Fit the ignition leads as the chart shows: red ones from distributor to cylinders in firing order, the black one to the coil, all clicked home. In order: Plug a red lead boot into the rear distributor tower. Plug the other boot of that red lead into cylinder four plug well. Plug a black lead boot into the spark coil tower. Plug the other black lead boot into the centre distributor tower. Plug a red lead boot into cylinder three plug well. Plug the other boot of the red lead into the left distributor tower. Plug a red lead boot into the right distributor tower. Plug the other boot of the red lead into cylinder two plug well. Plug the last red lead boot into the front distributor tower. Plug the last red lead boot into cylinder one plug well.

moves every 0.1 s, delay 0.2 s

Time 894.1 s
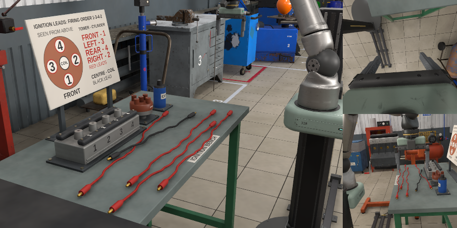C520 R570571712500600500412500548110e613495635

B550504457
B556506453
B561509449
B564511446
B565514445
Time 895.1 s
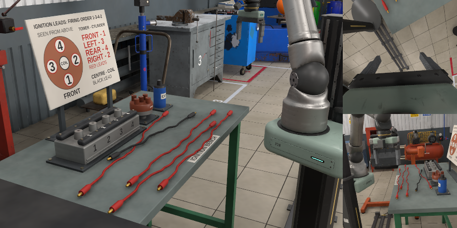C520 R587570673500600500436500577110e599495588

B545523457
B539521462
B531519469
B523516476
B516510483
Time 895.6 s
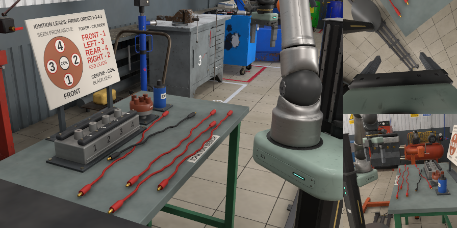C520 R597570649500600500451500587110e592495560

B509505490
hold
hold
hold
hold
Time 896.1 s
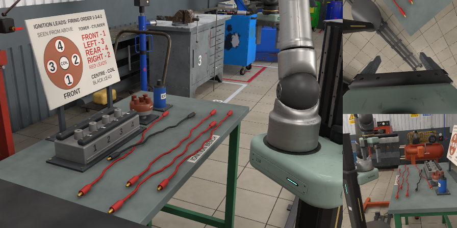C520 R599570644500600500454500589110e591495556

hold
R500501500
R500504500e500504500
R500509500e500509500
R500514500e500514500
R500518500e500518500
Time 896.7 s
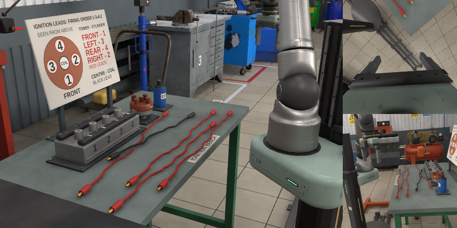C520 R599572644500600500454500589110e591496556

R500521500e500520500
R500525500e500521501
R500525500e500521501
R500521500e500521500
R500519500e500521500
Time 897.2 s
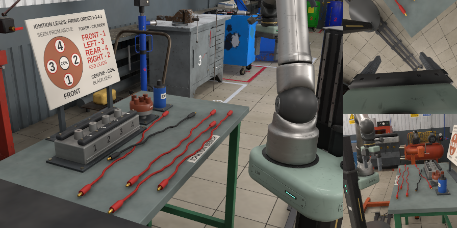C520 R599584644500600500454500589110e591506556

R500520500e500521500
R500521500e500521500
R500521500e500521500
R500521500e500521500
R500522500e500521500
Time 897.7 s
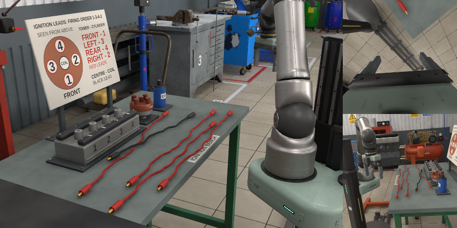C520 R599595644500600500454500589110e591517556

R500520500e500521500
R500520500e500521500
R500521500e500521500
R500521500e500521500
R500520500e500521500
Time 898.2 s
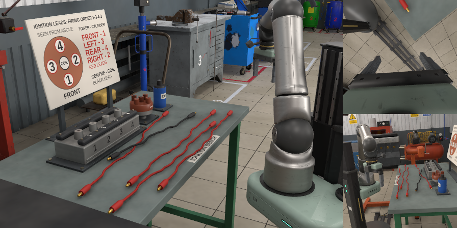C520 R599607644500600500454500589110e591529556

R500521500e500521500
R500522500e500521500
R500521500e500521500
R500520500e500521500
R500521500e500521500
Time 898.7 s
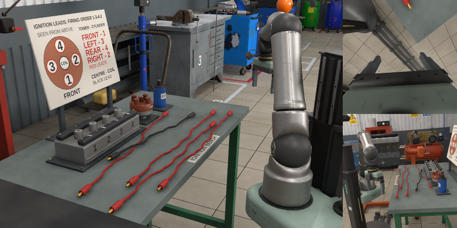C520 R599619644500600500454500589110e591541556

R500519500e500520500
R500516500e500520499
R500511500e500517499
R500507500e500510499
hold
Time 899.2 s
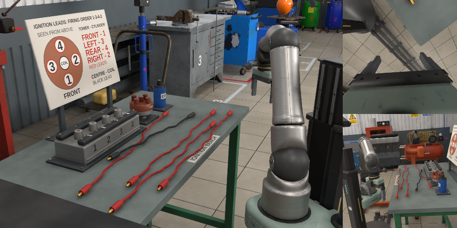C520 R599629644500600500454500589110e591552556

R500501500
hold
hold
R497501499501499499460
R494501498502497498460
R489500497504494496460
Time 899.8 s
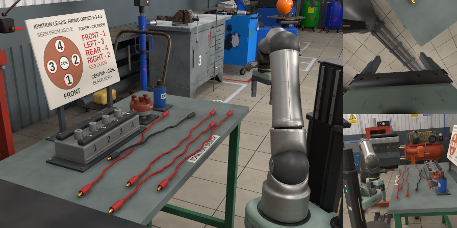C520 R599630644500600500453500588110e591555556

R484500496506492494460
R479498494509490492463
R476498493510489491500
R475497493510489491500
R475497493509488490500
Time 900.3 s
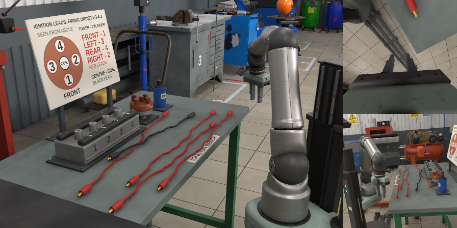C520 R589629641511598515439495579031e586549545

R475496493509488490500
R474497493510488491500
R475498493510488491500
R475500493509488491500
R476503493509489490500
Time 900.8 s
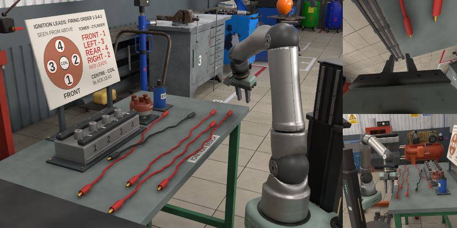C520 R577628638522591534423494564031e583546535

R478507493510489491500
R481510495509490492500
R486512496506492494500
R491512498504494496500
R496509499503497498500
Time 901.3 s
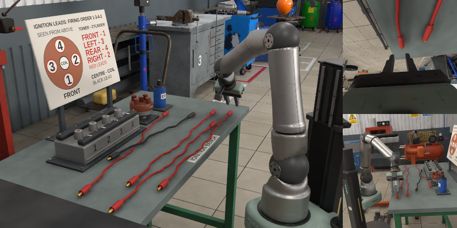C520 R564632634527579555411499545031e581544528

R498505499501499499500
hold
hold
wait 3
R501500501
hold
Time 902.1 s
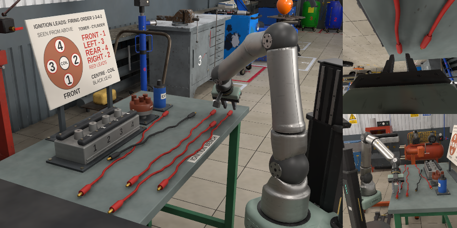C520 R563634633527577558409500542031e580544528

hold
hold
R500503500
R500507500
R500512500501499499500
R500514500
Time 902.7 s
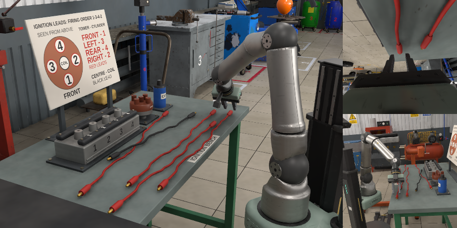C520 R563635634527577558409500542031e580544528

R499512500
R500509500
hold
hold
hold
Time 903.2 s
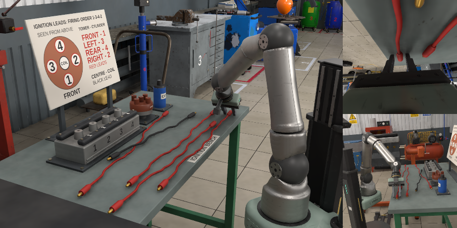C520 R563641634527576559409500541031e578545531

R500500501500500500469
hold
hold
hold
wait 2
R500496501499501501500
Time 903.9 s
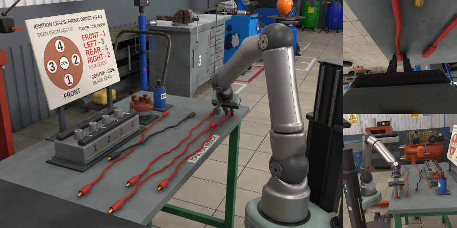C520 R563641634527576559409500541015e578545531

R499490502499502503500
R497482504497504506500
R494476506496506509500
R489472507494508511500
R484470506493509513500
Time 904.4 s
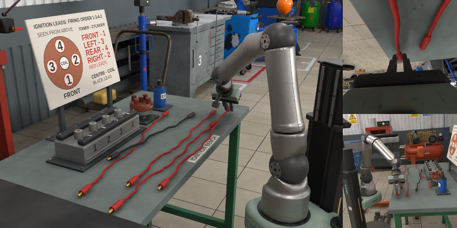C520 R562635635524580555411496546015e579545530

R478472504493509514500
R473475502493509514500
R470479501493510514500
R468481500493510514500
R466483499493509514500
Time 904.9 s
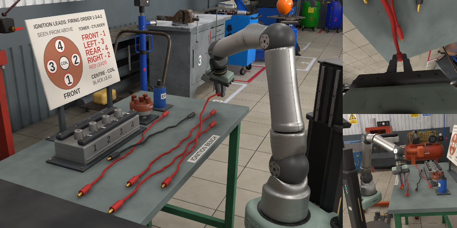C520 R551620637511591541424482562015e579545532

R465485498493509514500
R465487497493510514500e498504513
R464489497493510515500
R464490497493510515500
R462491496493509514500
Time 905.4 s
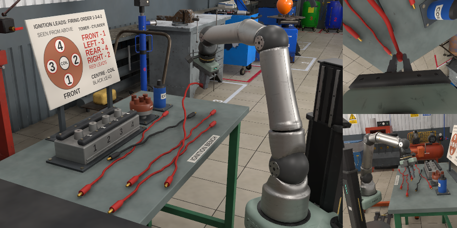C520 R531612636493596527443473578015e576548538

R463492496493509514500
R463493496493510514500
R462493495493510514500
R462494494493510515500
R463495494494510515500
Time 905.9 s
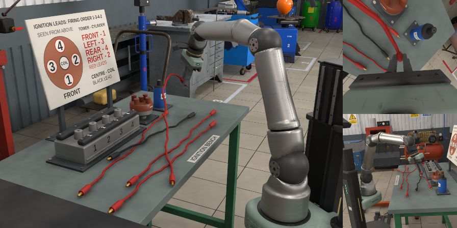C520 R511607634471594518466473590015e573550544

R463497495494509514500
R462498495493509514500
R462498494493510515500
R461498493493510515500
R462500494493509514500
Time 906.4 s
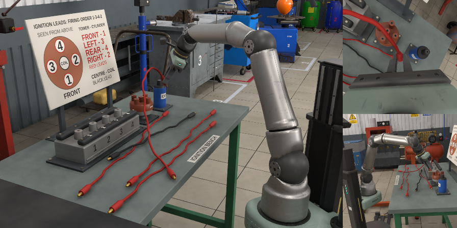C520 R490605630450585513491480597015e570552547

R462503494493509514500
R463504493493510514500
R466505493494509513500
R472506494495507511500
R480506496497505508500
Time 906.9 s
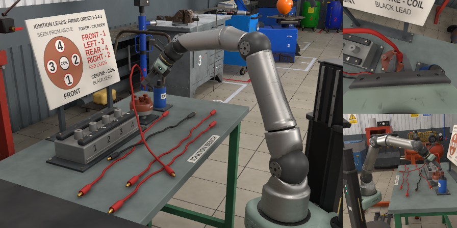C520 R467606626430570514514495599015e566554549

R487504497498503505500
R494501498
hold
R500500500
hold
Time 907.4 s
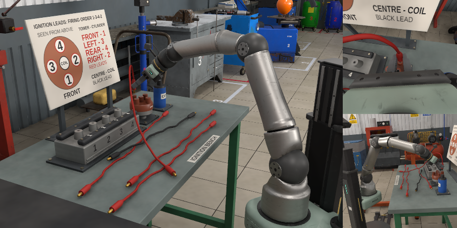C520 R461608624425565515520500598015e564555549

hold
hold
hold
R500503499499501501500
R499507499499502501500
R499509499
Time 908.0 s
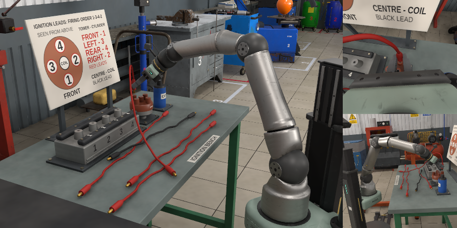C520 R461609624425564515520500598015e565555549

R499509499
R500510500
R500512500
R500515500
R500515500
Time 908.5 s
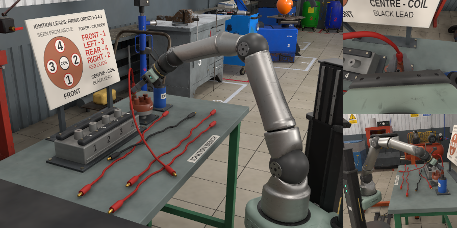C520 R460613624424564516521500598015e565555550

R500515500
R500510500
R500505500
R500499500
R500498500
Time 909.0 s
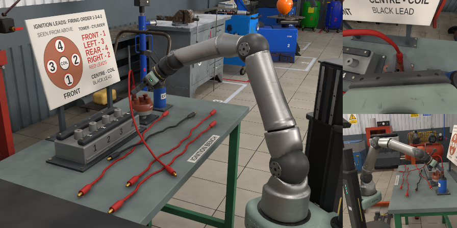C520 R460614624424563516521500598015e565555551

hold
hold
R500498500500500500510
R500498500500500500509
hold
hold
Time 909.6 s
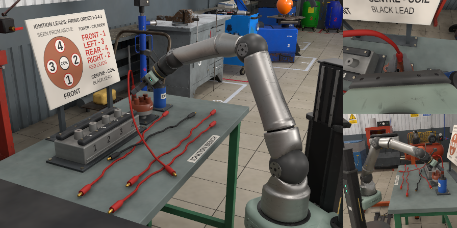C520 R460614624425564516521501598018e564556550

hold
hold
R504496499
R509491496499500500500
R516483492498501497500
R522477487496503494500
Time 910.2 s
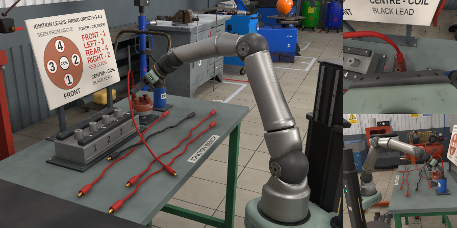C520 R462613624425564515521501598024e565555550

R527472479493504492500
R531471473491505490500
R530473467490506488500
R528477461490506486500
R526482456489506486500
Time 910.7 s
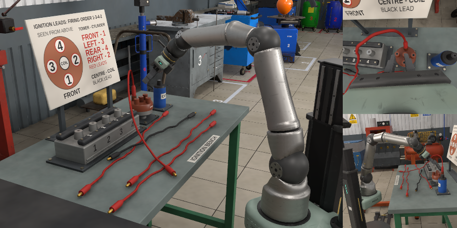C520 R476599613436575513529509595024e570549538

R523486452489506486507
R520491449489506486500
R518495447489506486500
R516499446489506486500
R513502445489506485500
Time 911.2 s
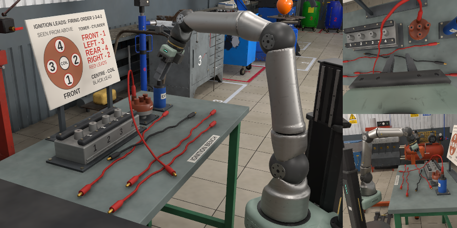C520 R489591588458591503543517588031e576544523

R512505444488506485500
R510508444488506486500
R509511444489506486500
R508514445489506486500
R506517446489506486500
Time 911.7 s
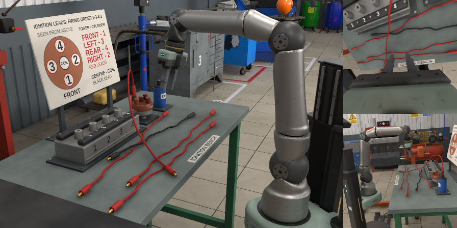C520 R496593558483598487559521578031e581542515

R505520447488506486500
R504523448488506486500
R503526451489506486500
R502530454489507486500
R501533458489507487500
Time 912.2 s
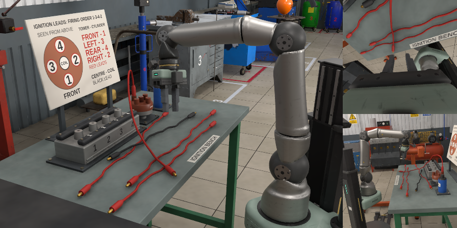C520 R500604529506595468573518566031e580542512

R500537463490506487500
R499540469490505488500e478506516
R499539477492505490500
R499535485494504493500
R499526491496502496500
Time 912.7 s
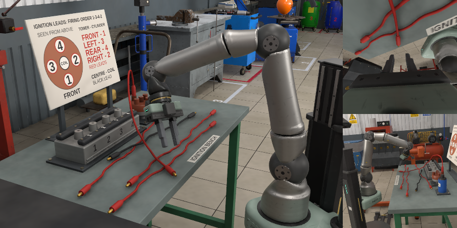C520 R501624508524583450583509554031e571544517

R499516497
R500507499
hold
hold
R500503500
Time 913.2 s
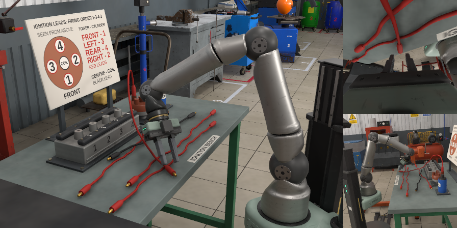C520 R500634505527579445585507552031e564546521

R500507500
R500511500
R500514500
R499512500
R499508500501500501500
R500504500
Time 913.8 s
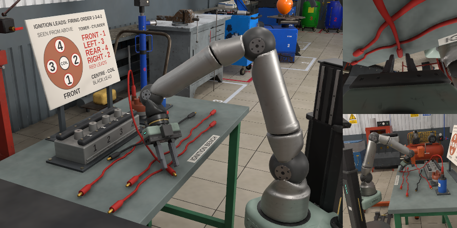C520 R500639505527579445585507552031e561547523

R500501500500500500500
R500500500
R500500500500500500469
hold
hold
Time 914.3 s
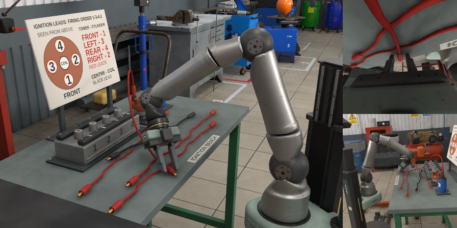C520 R500641505526580446585507552031e561547523

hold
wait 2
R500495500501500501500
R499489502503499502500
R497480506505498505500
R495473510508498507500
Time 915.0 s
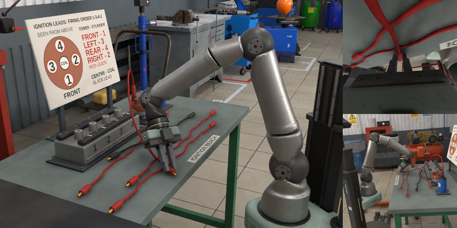C520 R500640505526580446585507552015e562547522

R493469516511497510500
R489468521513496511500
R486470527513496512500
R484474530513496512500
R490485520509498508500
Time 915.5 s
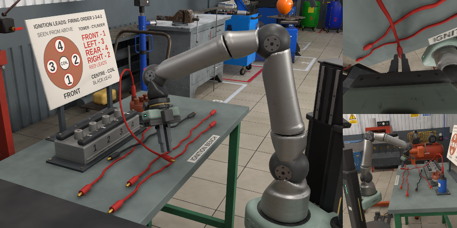C520 R496625512515591462581511558000e572544516

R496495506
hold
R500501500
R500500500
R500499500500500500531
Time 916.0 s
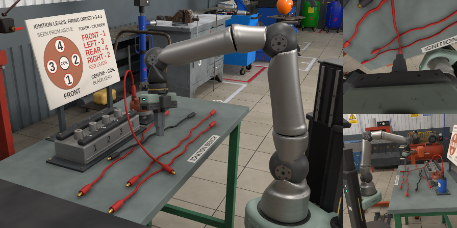C520 R492618520504597474577513562000e575543514

R500497500
R500494501
R500489502
R500485502
R499483502
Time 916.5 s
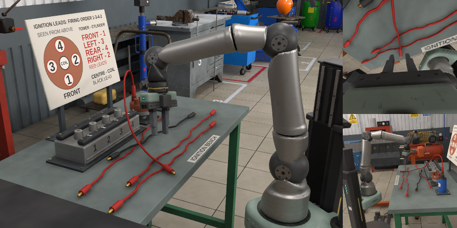C520 R492617520504597474577513562031e575543514

R499485502
R500489501
R500494501
R500497501
hold
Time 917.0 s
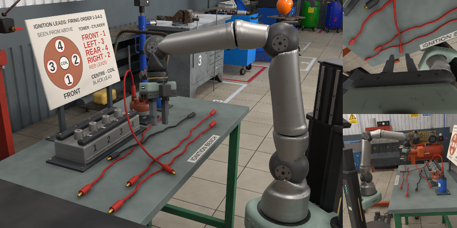C520 R492609521504597474577513562031e576543513

hold
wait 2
R500500499
R499500499
hold
hold
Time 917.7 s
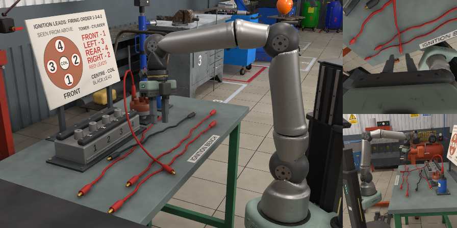C520 R492608521504597474577513562031e576543513

hold
R502504497498500499500
R504509494496500497500
R508517489494499495500
R511524483491498493500
R513531479487498491500
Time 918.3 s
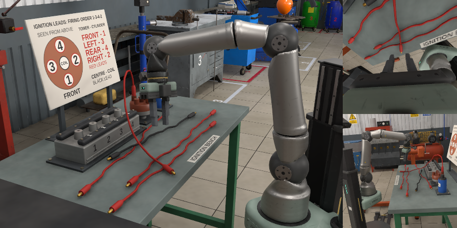C520 R492610520506596471578513562031e575543514

R513535478486498490500
R511534481488499491500
R507530485490499493500
R504522492493499495500
R502514496496499497500
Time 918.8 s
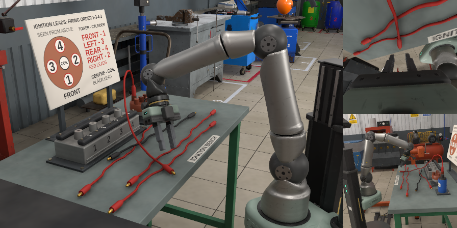C520 R499627510523585452578514561031e568545518

R500506499
hold
R500500500
hold
hold
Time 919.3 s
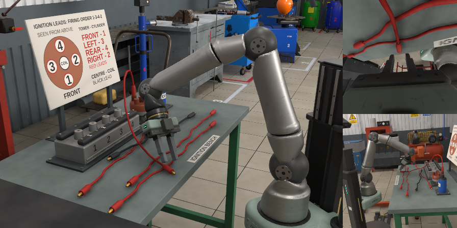C520 R500634507527580447578514561031e563546521

R499503500
R498506500
R498511499
R498515499
R498513500
R498508500
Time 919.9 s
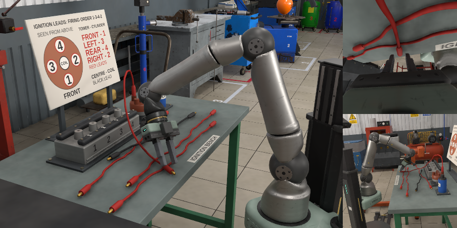C520 R499637507527580447578514561031e562547521

hold
R500501500
R500500500500500500469
hold
hold
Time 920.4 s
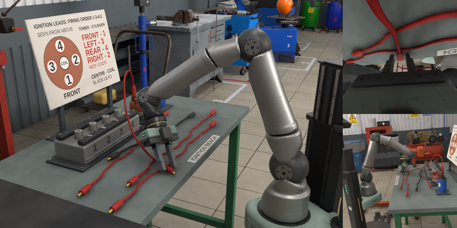C520 R499640507527580447578514561026e559548523

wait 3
R500495501501500501500
R499489503502500503500
R498481506505499505500
R496475510508499507500
R494470515510498509500
